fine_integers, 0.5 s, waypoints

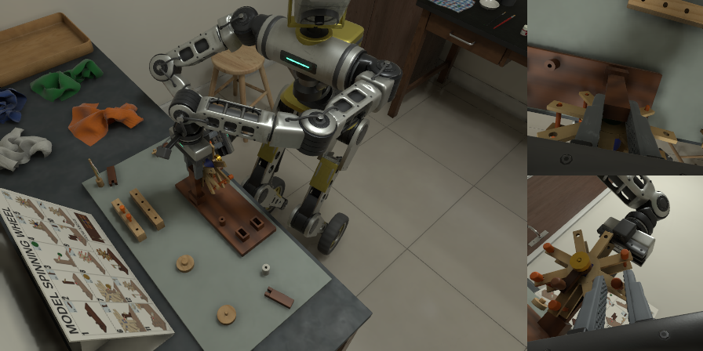R 388 -96 127, 73 34 59, -26 -66 71, 21. L 500 -52 145, 3 0 -100, -22 -97 -1, 25. Base. Camera 944 473 938, -52 -36 -77, -59 81 2
38791,-9597,12701,8954,8316,22814,2065,49952,-5208,14470,-31160,3545,-488,2493,0,0,0

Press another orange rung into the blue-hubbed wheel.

38169,-9469,12634,8487,8246,22964,2065,49705,-5304,14269,-31177,3661,-256,9,2,-1,-4
